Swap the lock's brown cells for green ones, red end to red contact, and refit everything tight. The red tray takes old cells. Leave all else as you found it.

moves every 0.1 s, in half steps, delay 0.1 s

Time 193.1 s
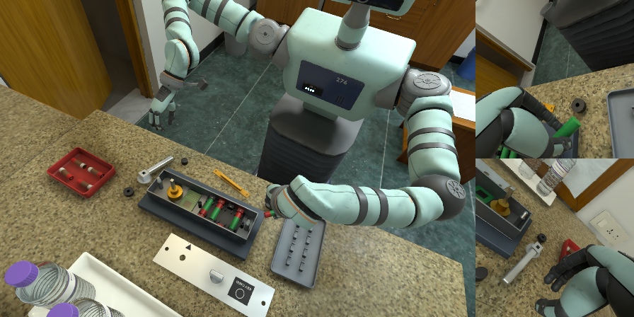C552 R460634381500600500435500424019t513524604i520555605m506555605e467573471 L534639317506599488536486408003t513471604i513449605m506463554e608601309

L414490511510432510500
L414498497510430512500
L428508489508440512500
L452522488504456508500
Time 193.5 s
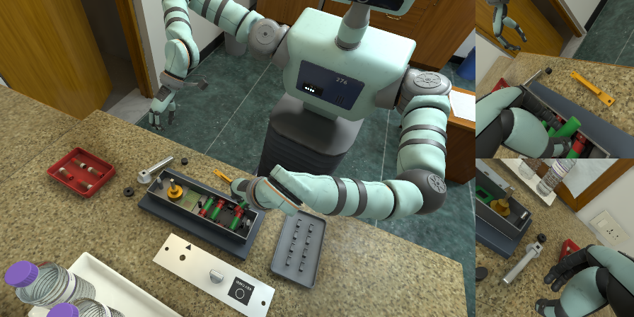C552 R460634381500600500435500424019t513524604i520555605m506555605e467573471 L514638319504600497578495438003t513471604i513449605m506462552e601601312

L476522489502474506500
L492510496500490504500
L502502500
hold
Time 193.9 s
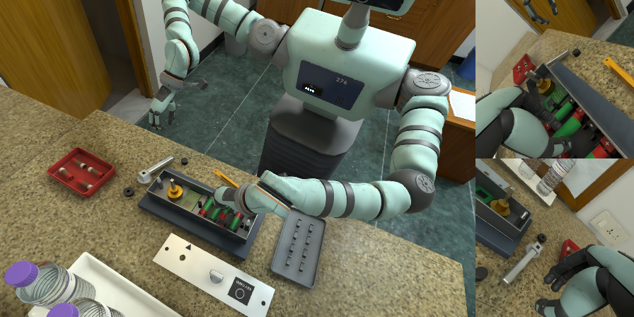C552 R460634380500600500435500424019t513524604i520555605m506555605e467573471 L507642317501600500590500456003t513471604i513449605m506462552e599604313

hold
L504506500t501488496i502511496
L504516500502500500500t501487496i502512496
L502518500
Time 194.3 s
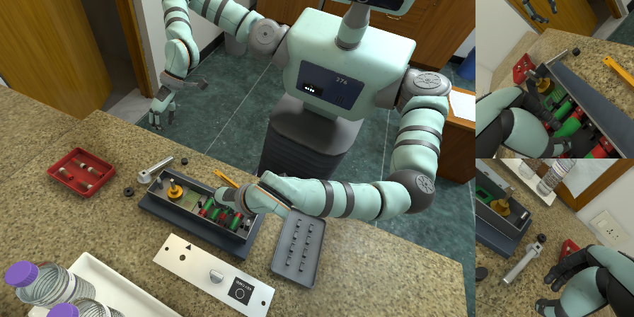C552 R460633381500600500435500424019t513524604i520555605m506555605e467573472 L507643317500600500590500456003t513471604i513449605m506462552e599604313

L502518502
L504516502
L504512500t501491497i502509497
L502506502t500497499i500503499
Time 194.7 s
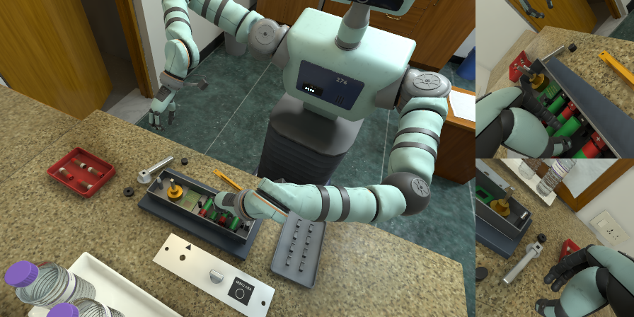C552 R460634381500600500435500424019t513524604i520555605m506555605e467573471 L507647317501600501590500456003t513471604i513449605m506462552e599607314

L502500502t500501500i500499500
Lt500501500
Lt500501500i500498500
Lt500501500
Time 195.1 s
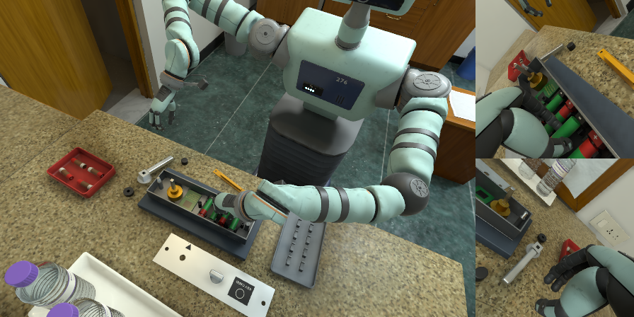C552 R460634381500600500435500424019t513524604i520555605m506555605e467573471 L507649317500600501590500456005t512473604i513448605m506462552e599608314

L504494502
L504484502i500501500
L502476500t501497500i500502500m500501510
L502478500t500495500i500504500
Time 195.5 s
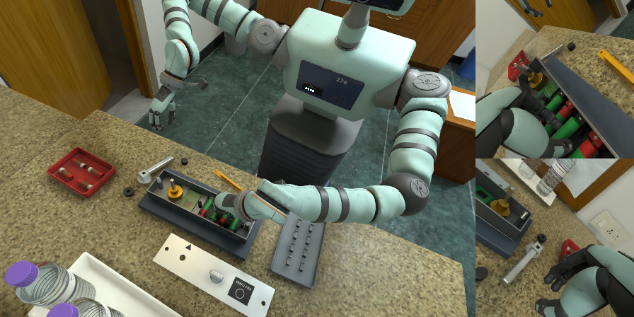C552 R460634381500600500435500424019t513524604i520555605m506555605e467573472 L507648318500600501590500456007t512473604i513447605m506462552e599607314

L502484502498500502500i500504500
L502490502t500495500i500505500
Lt500496500i500505500
L504500500t500496500i500505500
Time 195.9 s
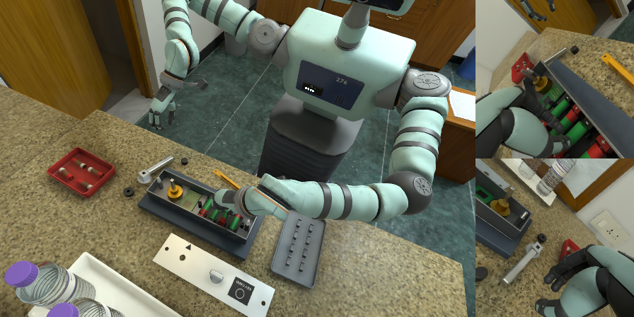C552 R460633381500600500435500424019t513524604i520555605m506555605e467573471 L507644318500600500590500456000t513468605i513452605m506463562e599606313

L504504500t500496500i501505500
L502506502t500497499i500503499
L502504502t501492497i502508497m500500498
L504506500m500500497
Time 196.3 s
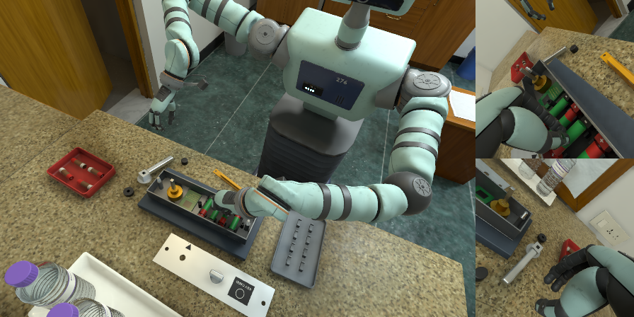C552 R460633381500600500435500424019t513524604i520555605m506555605e467573471 L507645318500600500590500456000t512465605i514455606m506463562e599606314

L504508500t501490497i501508497
L502508500t501493499i500505499m500500498
L502508500t501494499i500503499
L502510500m500500501
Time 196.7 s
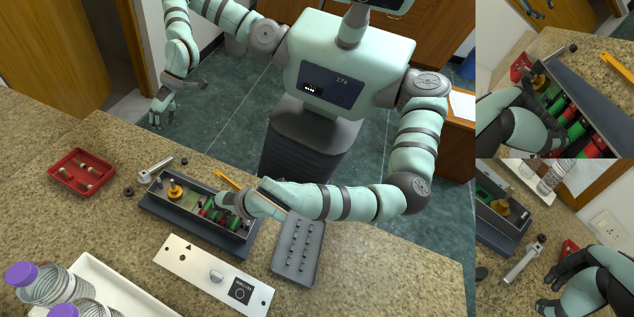C552 R460633381500600500435500424019t513524604i520555605m506555605e467573471 L507647318500600500590500456000t512466605i514458605m506463559e599607314

L502512500t502488496i502510496m500500499
L502514500t502488496i502511496m500500498
L502514502t502488496i502512496
L504514502t502486496i502513495m500500497
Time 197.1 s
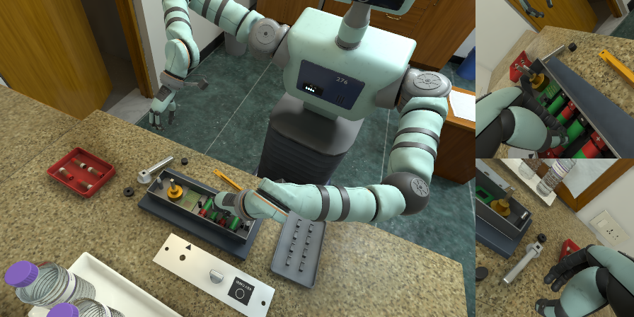C552 R460633381500600500435500424019t513524604i520555605m506555605e467574471 L507648318499600500590501456000t512464605i514457606m506463558e599608314

L502516500t501490497i501509497
L502516500t501497499i499501499m500500499
Lt502489497i500508497m500500501
Lt502497499i500502500m500500503
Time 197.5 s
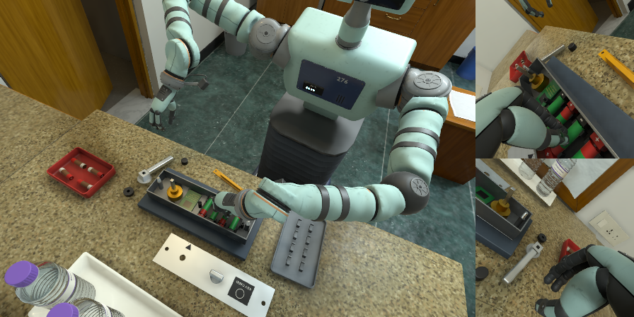C552 R461633381500600500435500424019t513524604i520555605m506555605e466574471 L507648318499600500590501457000t511465605i515458605m506463556e599608314

Lt502498499i499500500m500500504
Li499501500m500500504
L504510498t502493498i500505498
L504502498t502491497i501507497m500500501
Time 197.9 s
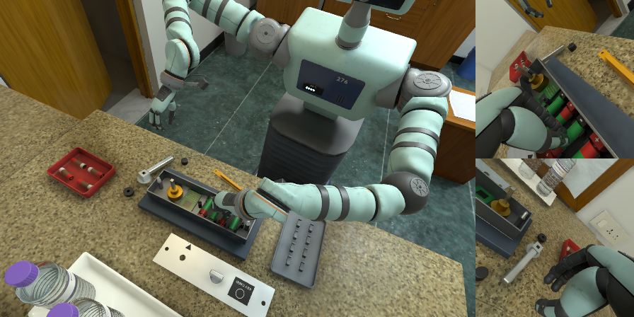C552 R460633381500600500435500424019t513524604i520555605m506555605e466574471 L507648318499600500590501456000t511466605i514457605m506463560e599608314

L502496498t502495499i501504499
L502492500t502504499i500496500m500500501
L504492500t501509500i499491500m500500502
L504496502t501509500i499491500
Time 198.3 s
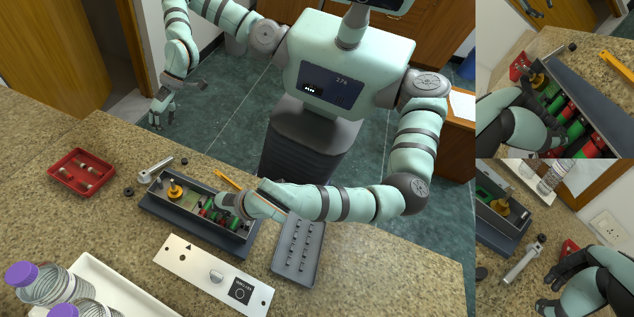C552 R460634380500600500435500424019t513524604i520555605m506555605e467574471 L507647317500600500590500456000t512466605i514456606m506463561e599608314

L504504502
L504510502t500503500
L502512500
L502512500
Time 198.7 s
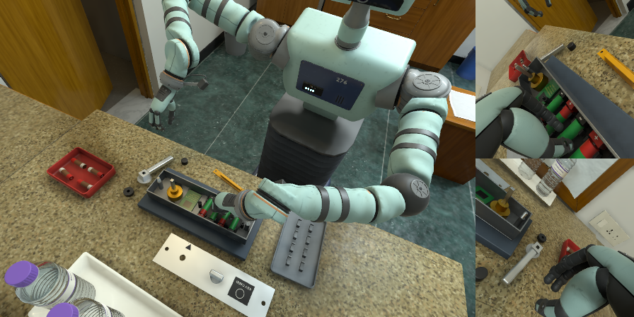C552 R460633381500600500435500424019t513524604i520555605m506555605e467573472 L507648318500600500590500456006t513474605i513448606m506463563e599608314

hold
hold
Lt500497500i500504500
Lt500495500i500506500
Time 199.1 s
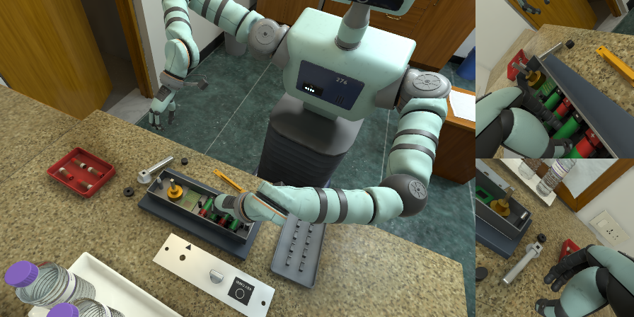C552 R460633381500600500435500424019t513524604i520555605m506555605e467573472 L507650317500600500590500456006t513474605i513447606m506463563e599609314

Lt500495500i501507500
Lt500497499i501505498
Lt501493497i502508496m500500498
Lm500500497
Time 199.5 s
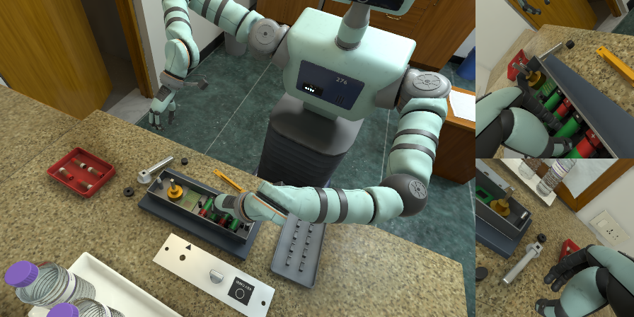C552 R460633381500600500435500424019t513524604i520555605m506555605e467573471 L507650317500600500590500456004t513473605i513449606m506463563e599609314

hold
L504496502m500500497
L504492502
L502490502
L502490502i500508498m500500497
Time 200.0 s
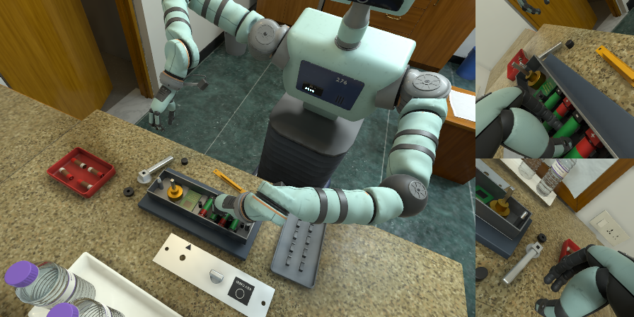C552 R460634380500600500435500424019t513524604i520555605m506555605e467573472 L507650317500600500590500456003t513472604i514450605m506463558e599609314

L504492502
hold
Lm500500498
hold
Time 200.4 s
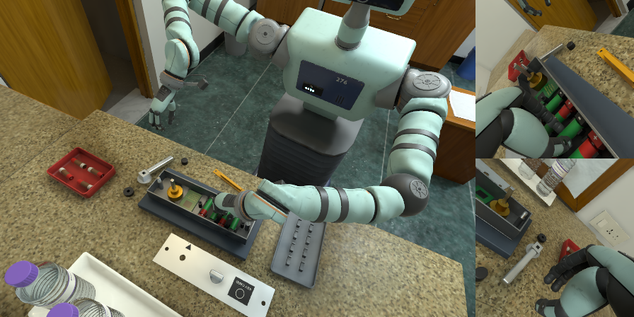C552 R460633381500600500435500424019t513524604i520555605m506555605e467573472 L507649318500600500590500456001t513470604i513452605m506463555e599609314

Lt500496499i500504499
Lt500499500i500501500m500500501
Lt500501500i500499500
Lt500501500
Lt500502500i500499500
hold
R506498498 L502494500
R523502487 L502474500
R545506474 L510454502500498500500t500499500
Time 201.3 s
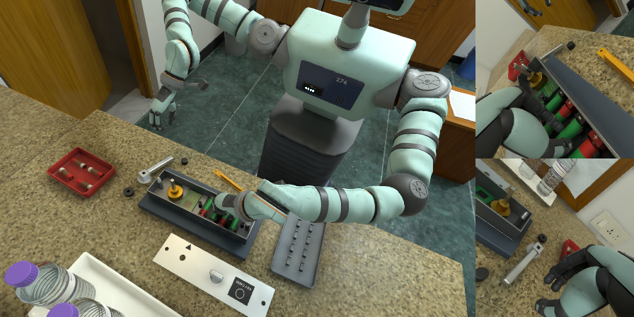C552 R461634380500600500435500424019t513524604i520555605m506555605e466574471 L507648318500600500590500456004t513473604i513449606m506463556e599609314

R568512460 L538452505500496500500t500500501i500498499m500500502
R584518449e461562411 L572460505500496500500t500501501i500498500m500499503
R592520443e468562393 L598472500500494500500m499499503
R596520442 L614480494500494500500t500501500m499500502
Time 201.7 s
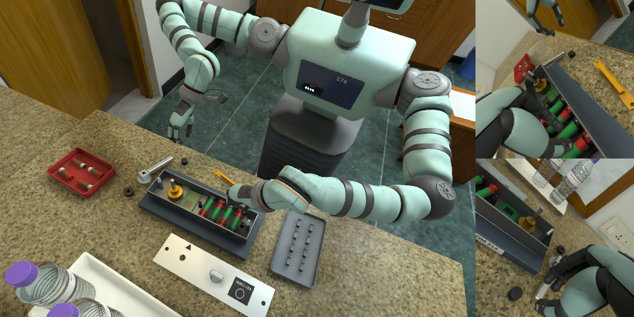C552 R476638370500600500435500424019t513524604i520555605m506555605e460584458 L517639318499600499591500459006t513473605i513448605m506462558e608604310

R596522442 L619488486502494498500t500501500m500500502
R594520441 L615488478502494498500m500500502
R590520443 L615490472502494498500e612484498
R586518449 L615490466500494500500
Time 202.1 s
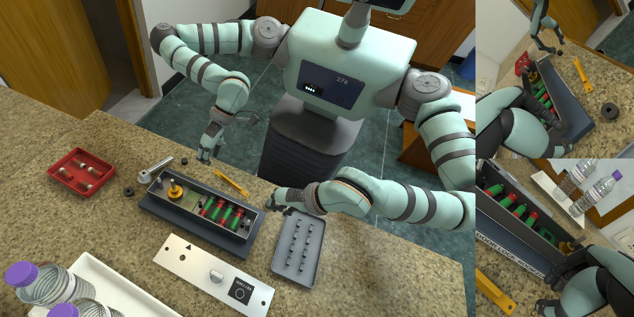C552 R497643357500600500435500424019t513524604i520555605m506555605e458596431 L542637315499600499593500464007t513474605i513447606m505462560e633602305

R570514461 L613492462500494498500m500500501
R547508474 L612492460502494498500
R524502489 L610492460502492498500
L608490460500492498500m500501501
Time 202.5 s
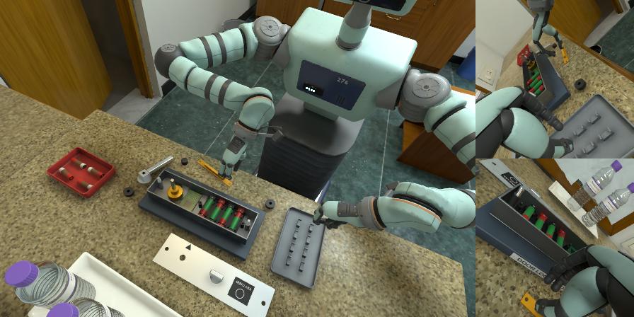C552 R511646349499600500435500424019t513524604i520555605m506555605e464600411 L567635306499600500595501469007t513474605i513447606m505462561e658597309

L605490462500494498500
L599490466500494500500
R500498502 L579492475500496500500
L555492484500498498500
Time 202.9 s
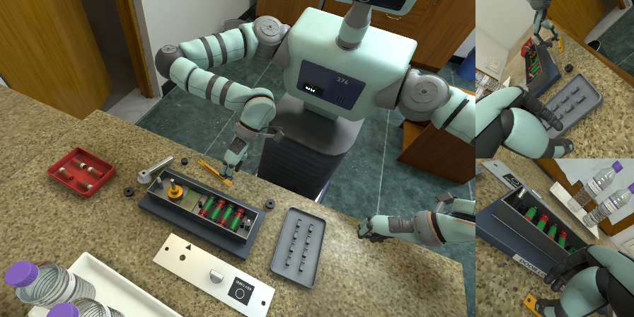C552 R511646349499600500435500424019t513524604i520555605m506555605e465601410 L591634298499600499597501474006t513474605i513447606m505463562e679588321

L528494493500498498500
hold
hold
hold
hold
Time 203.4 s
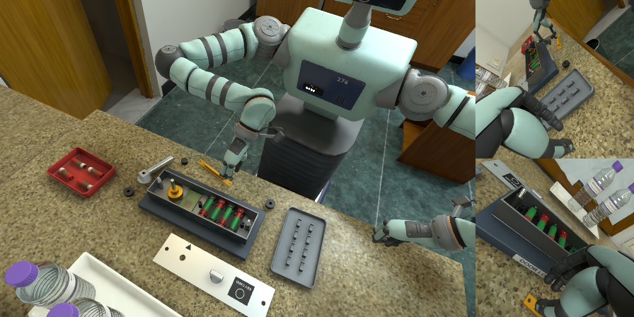C552 R511646349500600500435500424019t513524604i520555605m506555605e465601410 L595633297500600500597500475006t513474605i513447606m505463562e681586323

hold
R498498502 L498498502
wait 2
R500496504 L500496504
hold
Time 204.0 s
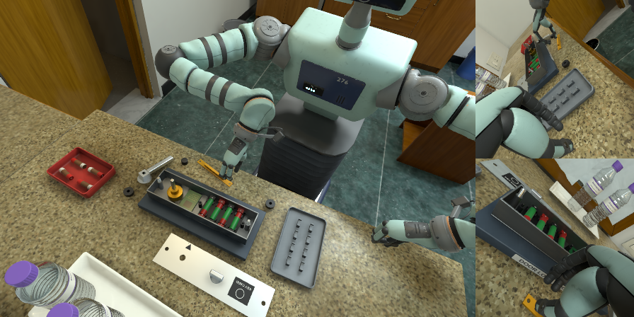C552 R511647349500600500435500424019t513524604i520555605m506555605e465601410 L595634297500600500597500475006t513474605i513447606m505463562e681587323

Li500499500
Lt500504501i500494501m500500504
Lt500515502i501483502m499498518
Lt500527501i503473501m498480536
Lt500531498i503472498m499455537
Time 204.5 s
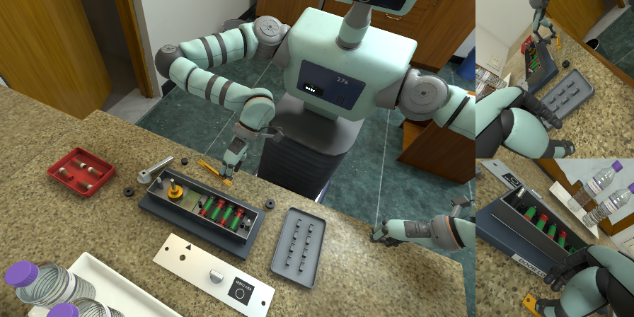C552 R511646349500600500435500424019t513524604i520555605m506555605e465601410 L595634297500600500597500475014t513479606i513441607m505464568e681587323

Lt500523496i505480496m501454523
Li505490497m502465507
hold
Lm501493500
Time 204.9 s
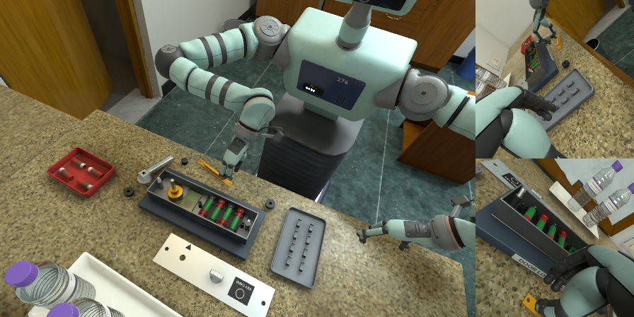C552 R511646349500600500435500424019t513524604i520555605m506555605e465601410 L595634297500600500597500475080t513508604i518414605m505417606e681587323

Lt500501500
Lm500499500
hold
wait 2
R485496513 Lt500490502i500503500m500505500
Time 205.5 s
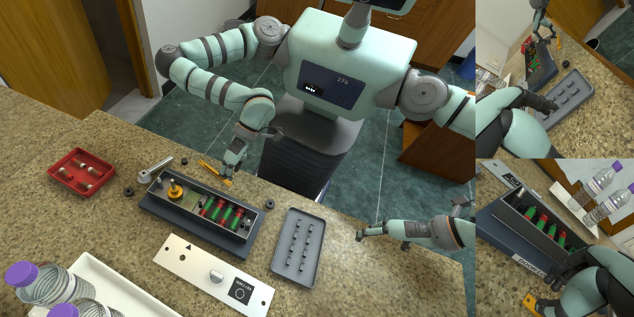C552 R511646349500600500435500424019t513524604i520555605m506555605e465601410 L595634297500600500597500475081t512511603i520414605m506411605e681587323

R469496525 Lt500485502i500509500m500510500
R457498534 Lt500485501i500509500m500512500
R451498538 Lt500489500m500512500
R459496532500498500500 Lt500492500i500507499m500512500
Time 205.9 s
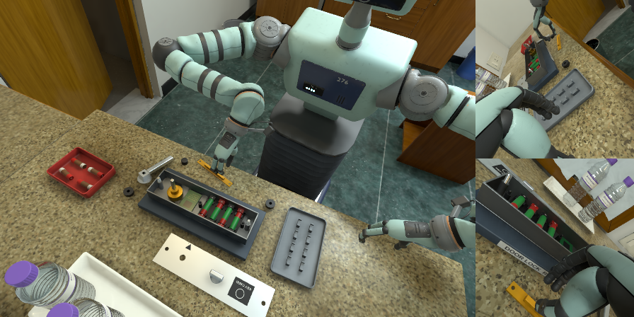C552 R503646354500600500435500424019t513524604i520555605m506555605e461600418 L594634297500600500597500475061t513496605i520424606m506421605e681587323

R469496525 Lt500489500i500509500m500512500
R485496513 Lt500496500i500510500m500511500
Lt500497500i500504500m500505500
R500498502 Lt500497500i500505500m500503500
